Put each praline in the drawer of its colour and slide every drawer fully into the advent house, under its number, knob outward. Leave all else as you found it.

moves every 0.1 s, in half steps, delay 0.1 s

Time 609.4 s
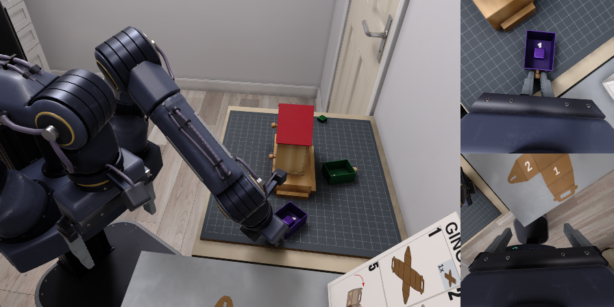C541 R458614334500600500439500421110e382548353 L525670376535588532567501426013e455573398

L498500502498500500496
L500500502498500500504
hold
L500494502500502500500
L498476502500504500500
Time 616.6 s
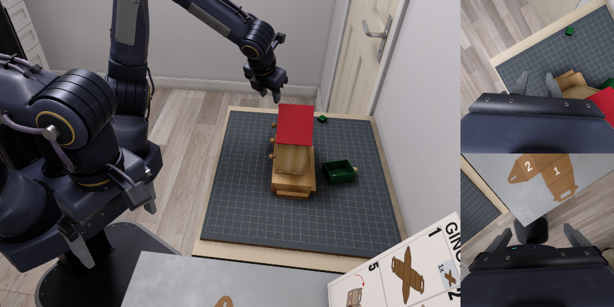C541 R458614334500600500439500421110e382548353 L532641474523590536577506436037e452546462

L613532541490506500500
L612544533485514506500
L607560526484520510500
L604570521482526511500
L581568512484524511500
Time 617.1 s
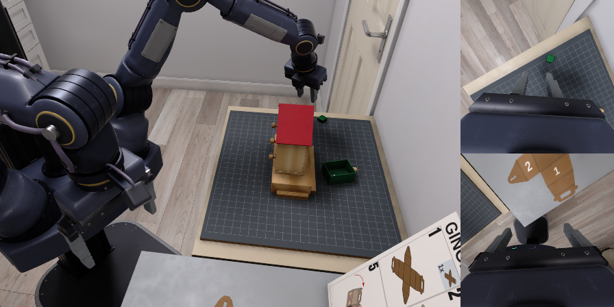C541 R458614334500600500439500421110e382548353 L564652485522594525572502431037e485564457

L556560507488520508500
L528538501493514503500
L508514499
hold
hold
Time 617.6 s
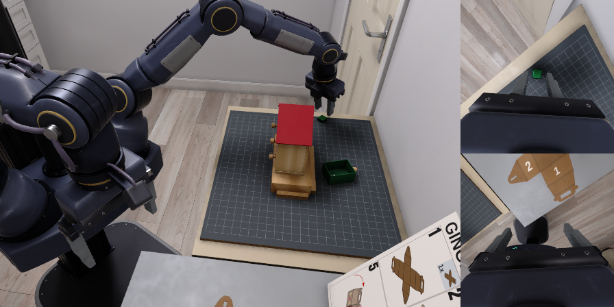C541 R458614334500600500439500421110e382547353 L574663487519597515563500423037e494573460

hold
hold
L498518500
L498536500500502500497
L498542500
L498530502
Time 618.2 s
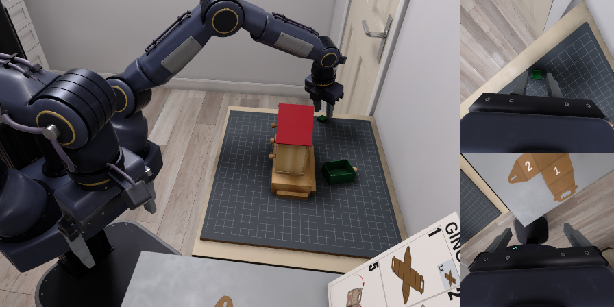C541 R458614334500600500439500421110e382548353 L574667487519597515563500422037e495574460

L498516500
L498504500500500500497
hold
L496498499500500500497
hold
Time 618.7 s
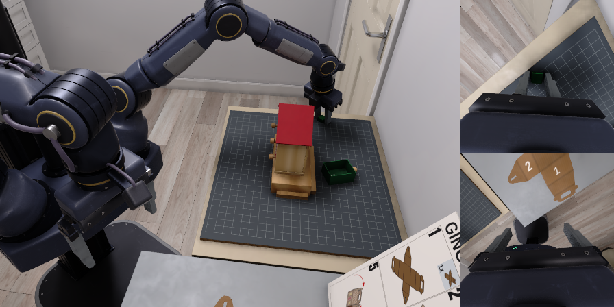C541 R458614334500600500439500421110e382548353 L574672487519597515563500422028e497576460

L498496500500500500497
hold
L498498500500500500497
hold
L498494498
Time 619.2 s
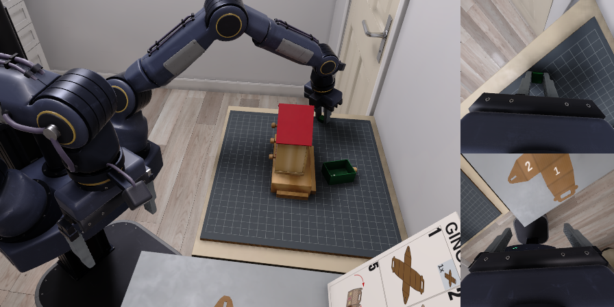C541 R458614334500600500439500421110e382548353 L574671487519597515563500422023e497576460

L497476495500504500500
L496456487500512502500
L492438460497536508500
L489434433494562511500
L488440415494578511500
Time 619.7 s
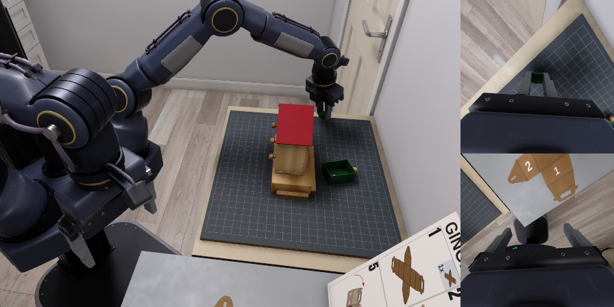C541 R458614334500600500439500421110e382548353 L574664483518598512553501415023e494573461

L488452405494584511500
L489462399492586511500
L493466399491586507500
L495476398491588503500
L495486396492590499500
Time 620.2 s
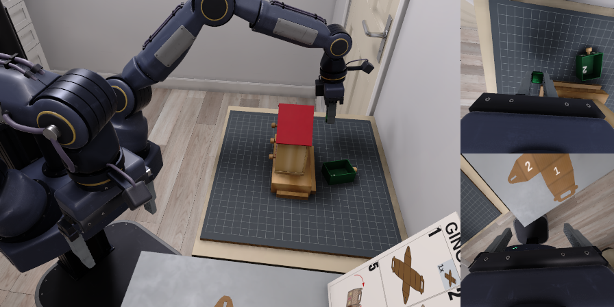C541 R458614334500600500439500421110e382548353 L572651456511599493474496404023e491570462

L497498398492592497500
L498508402493592493500
L501520409492590488500
L500528415492584487500
L499534433494568487500
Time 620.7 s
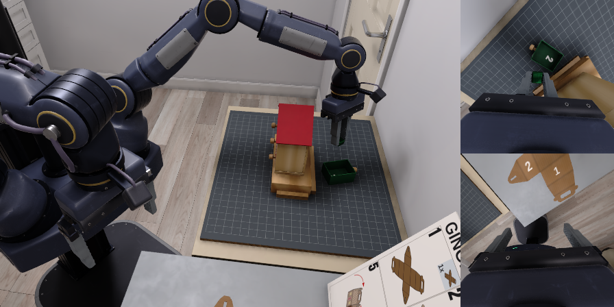C541 R458614334500600500439500421110e382548353 L572654430505598480411495454023e496576459

L499534455496546489500
L497522479497524493500
hold
hold
hold
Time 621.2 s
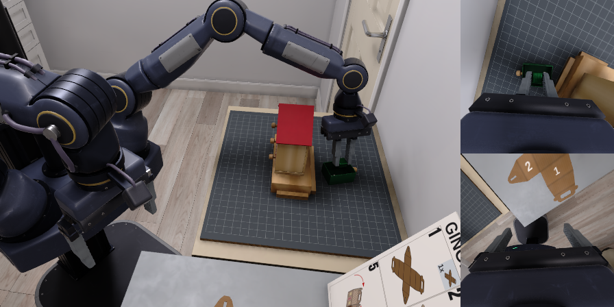C541 R458614334500600500439500421110e382547353 L572660422504597476402500482023e498578459

L498526502
L498552502
L496556499
L498538500500500500508
L498518500
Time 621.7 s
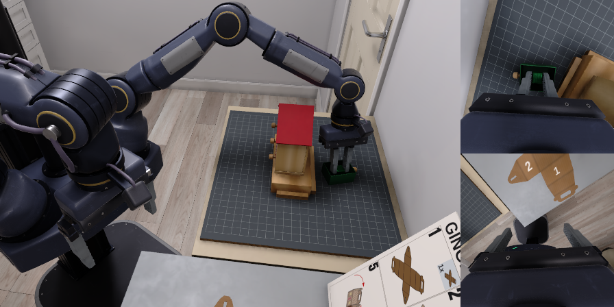C541 R458614334500600500439500421110e382548353 L572668422504597476402500482023e500581458

hold
hold
hold
hold
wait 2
L498466500
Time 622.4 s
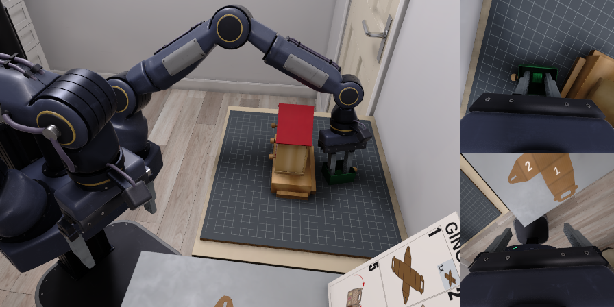C541 R458614334500600500439500421110e382548353 L572671422504597476402500482031e501582458

L498434500
L504426503494504497500
L508448503493508495540
L509488506498504500540
L505520505506494503540
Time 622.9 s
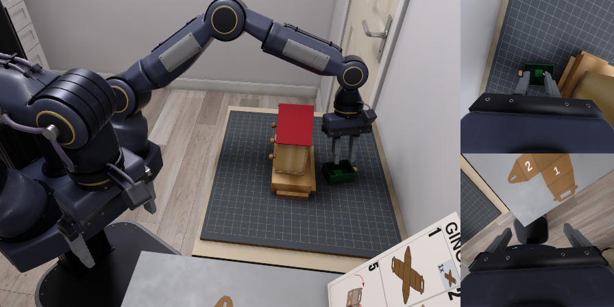C541 R458614334500600500439500421110e382547353 L574658423505596473401501485035e499579460

L499526504506492503540
L498508502502496500540
L496498501500500500536
hold
L498498500
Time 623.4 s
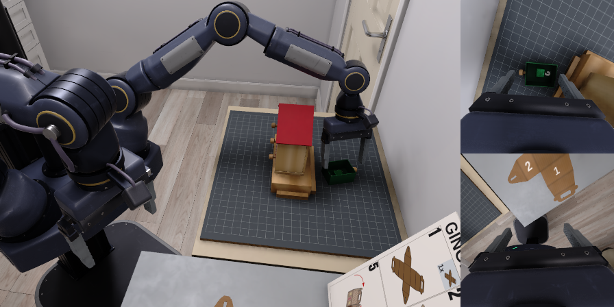C541 R458614334500600500439500421110e382547353 L574662424504597476402500482100e500581459

hold
hold
hold
L498518500
L498538498500500500497
L496544497
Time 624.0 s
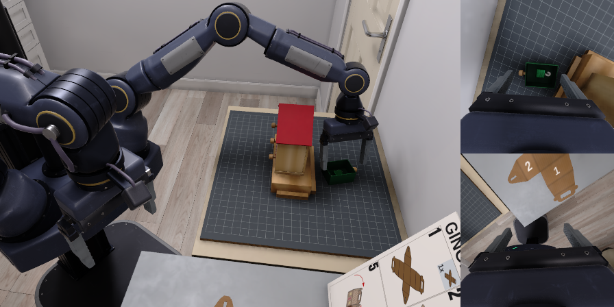C541 R458614334500600500439500421110e382548353 L574666423504597476402499482100e501582459

L498530500
L498516500500500498497
L498504500
L498498500500500500497
hold
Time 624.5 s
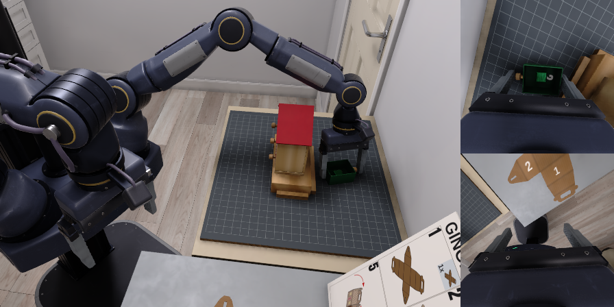C541 R458614334500600500439500421110e382547353 L574670423504597476402500482091e502584458

L498498500500500500497
hold
L496496499500500500497
hold
hold
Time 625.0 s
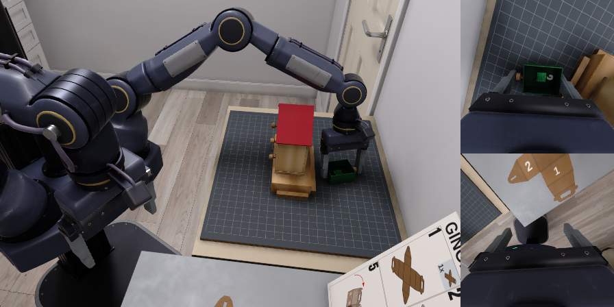C541 R458614334500600500439500421110e382548353 L574670423504597476402499482086e502584458

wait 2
L498476498
L497450493500494500500
L491420478500484500500
L484404465500472500500
L476394451500462500500
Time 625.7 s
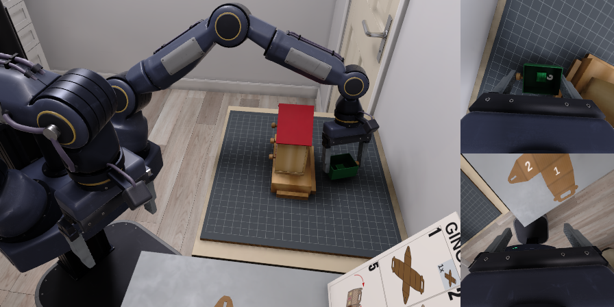C541 R458614334500600500439500421110e382547353 L573659420505597476403499474086e497577457

L466398448502456500500
L453402443502450500500
L439408443500446500500
L425422449500444500500
L415436453500442500500
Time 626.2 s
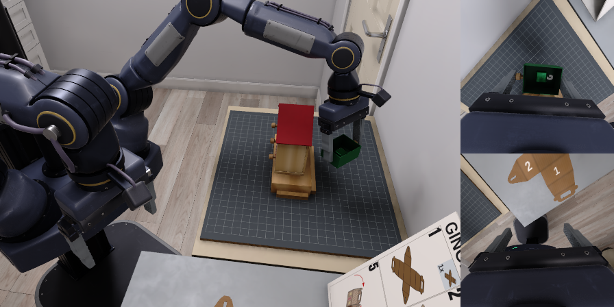C541 R458614334500600500439500421110e382548353 L564636408514597481420500440086e485564452

L400450457500438500500
L390466465500434502500
L385486475500432502500
L383508482500428502500
L391538498500426500500
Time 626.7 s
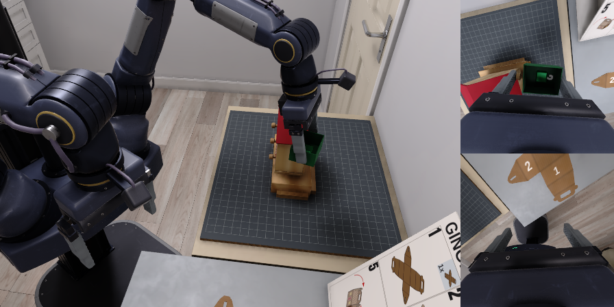C541 R458614334500600500439500421110e382548353 L535626397523597493470500405086e463550452

L403562510500428500500
L423584524500434502500e475494480
L442598531500440502500
L460604536500446502500
L469608539500454500500
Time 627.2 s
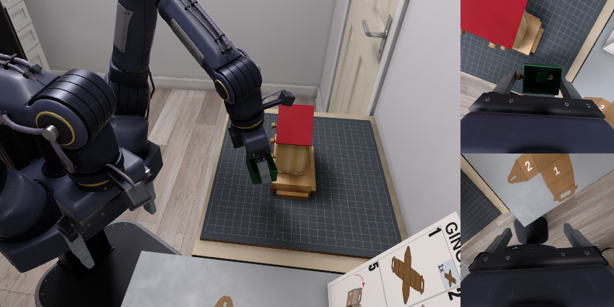C541 R458614334500600500439500421110e382548353 L515646401523597507529500404086e457548446

L480604537500462500500
L487592530500470500500
L493568519500482502500
L496542510500494500512
L497518504
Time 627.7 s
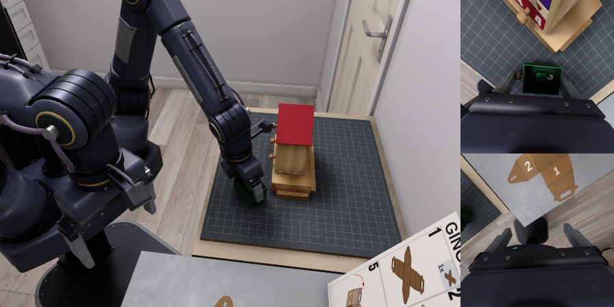C541 R458614334500600500439500421110e382548353 L511669408519597513553500415086e461553435

L498504502500500500500
L498498500
hold
hold
hold
L498472502
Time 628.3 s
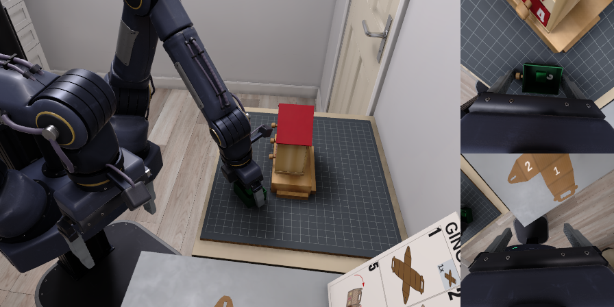C541 R458614334500600500439500421110e382548353 L511670409519597513553500415098e461553434

L498446502500504500500
L498432502499522506500
L495434503502546512460
L492446509501566516460
L489462514501578518460
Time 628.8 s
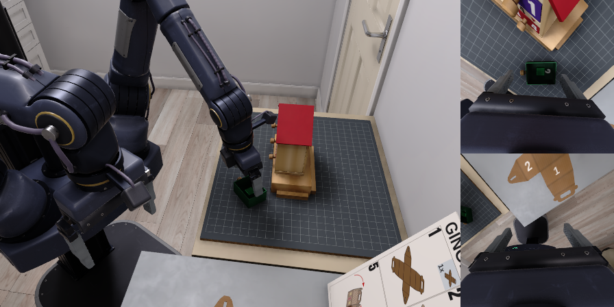C541 R458614334500600500439500421110e382548353 L510657409516598509533503406098e459549449

L487476518501586516500
L484488522502588514460
L482498525500588512460
L481506527498588510469
L481516527497588506500
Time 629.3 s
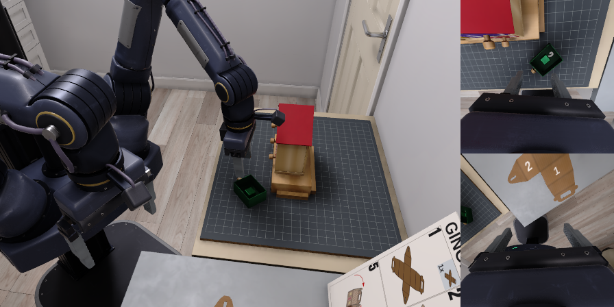C541 R458614334500600500439500421110e382548353 L507653413507600501465504406058e459549459

L484526526495582503500
L486534520496564501500
L492538513496540499500
L495526505498520498500
hold
